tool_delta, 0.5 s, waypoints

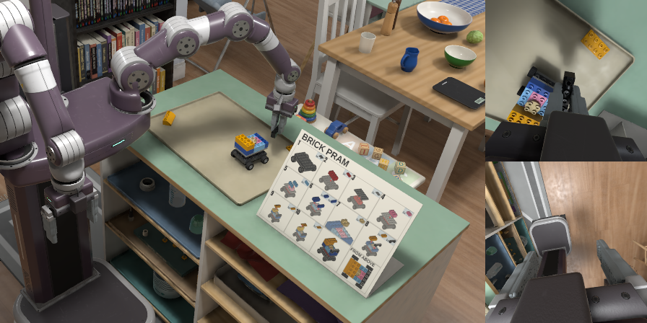R -279 1016 1006, 0 100 0, -71 0 -71, 94. L 246 1159 1679, 0 100 1, 89 0 -46, 15. Base. Camera 1283, 7 61 79, 99 -11 0

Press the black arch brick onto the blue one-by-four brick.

R500500500500500500500 L485479496500500433486 B500500500
